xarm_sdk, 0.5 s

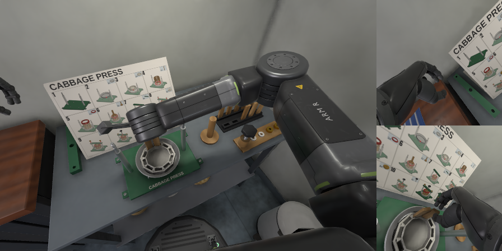R 431 56 129, 7 0 -100, 100 -1 7, 17, tips 15 31 124, 24 63 125, 6 63 125, -10 41 61, -22 40 56. L 491 449 256, 0 0 -100, -100 -7 0, 29, tips 15 -25 124, 23 -69 125, 6 -69 125, -10 -40 66, -21 -39 60. Base. Head -9 49. Camera 90 -9 574, 61 -11 -78, -16 -99 1
right.set_servo_cartesian([430.9, 55.9, 129.2, 175.9, 0.0, 89.2])
right.set_gripper_position(152)
right.move_thumb(14.9, 31.1, 124.0)
right.move_index(24.1, 63.3, 125.4)
right.move_middle(6.1, 63.2, 125.1)
right.move_ring(-10.4, 41.3, 61.2)
right.move_little(-22.0, 39.9, 55.6)
left.set_servo_cartesian([491.2, 448.6, 256.2, 179.9, 0.1, -85.9])
left.set_gripper_position(254)
left.move_thumb(15.1, -25.1, 124.5)
left.move_index(23.4, -68.7, 125.5)
left.move_middle(6.4, -68.8, 125.2)
left.move_ring(-9.9, -40.3, 66.0)
left.move_little(-21.5, -39.2, 59.8)
base.move(0.0, 0.0, 0.0)
head.move(-9.1, 49.0)

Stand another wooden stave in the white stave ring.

right.set_servo_cartesian([473.7, -23.6, 164.9, 177.0, -0.1, 93.4])
right.set_gripper_position(160)
right.move_thumb(15.0, 30.9, 124.0)
right.move_index(24.1, 62.6, 125.4)
right.move_middle(6.0, 63.3, 125.1)
right.move_ring(-10.3, 41.1, 64.9)
right.move_little(-21.3, 39.7, 58.1)
left.set_servo_cartesian([491.1, 448.2, 256.5, 180.0, 0.1, -85.9])
left.set_gripper_position(256)
left.move_thumb(15.3, -25.5, 124.5)
left.move_ring(-9.9, -40.3, 65.8)
left.move_little(-21.3, -39.2, 59.8)
